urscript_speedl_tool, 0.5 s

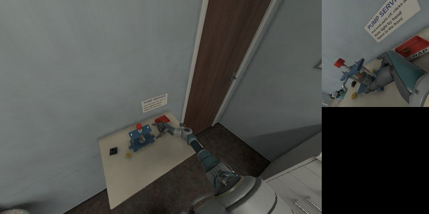R -41 637 474, -94 15 -30, -30 -1 95, 71, tips 15 -12 123, 16 105 124, 6 44 75, -10 40 69, -22 38 62. Base. Camera 1620, 0 65 76, 100 0 0

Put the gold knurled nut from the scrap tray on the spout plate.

speedl(in_tool([-0.004, 0.002, -0.021, 0.15, -0.46, -0.15]), a=5)
rq_move(134)
set_thumb([-0.001, 0.025, 0.001])
set_index([-0.001, -0.045, 0.001])
set_middle([0.000, 0.000, 0.000])
set_ring([0.000, 0.000, 0.000])
set_little([0.000, 0.000, 0.000])
set_base([0.000, 0.000, 0.000])
